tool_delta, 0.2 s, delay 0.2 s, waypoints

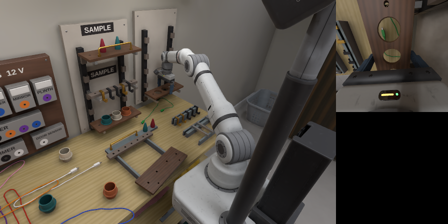R 29 651 1250, -1 100 1, -73 -2 69, 99. Base. Camera 793, 4 55 83, 100 -8 0

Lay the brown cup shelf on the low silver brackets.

R500500518500500500490 B500500500
